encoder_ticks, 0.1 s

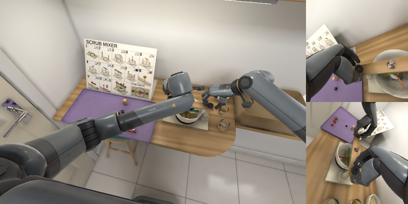R joints 36 53 -43 95 83 -59 -37, 585 -172 149, 1 -2 -100, 34 94 -1, 33, tips 16 22 123, 26 72 125, 6 71 125, -13 40 66. L joints 37 16 -53 89 4 -91 80, 594 17 152, -1 -1 -100, -93 -36 1, 33, tips 17 -22 123, 26 -71 125, 6 -72 124, -13 -41 67. Torso joints 808. Base. Head 11 53. Camera 123 14 715, 59 12 -80, 20 -98 0
2462,2648,1562,3132,2995,1377,1625,33,16,22,123,26,72,125,6,71,125,-13,40,66,2471,2233,1442,3064,2089,1017,2962,33,17,-22,123,26,-71,125,6,-72,124,-13,-41,67,808,0,0,2048,2178,2648

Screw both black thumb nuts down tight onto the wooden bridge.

2509,2617,1564,3055,3095,1286,1427,25,16,26,123,25,67,125,6,66,125,-13,40,66,2492,2176,1448,3000,2056,926,3081,25,17,-26,123,26,-66,125,6,-68,124,-13,-41,67,807,0,0,2048,2177,2647
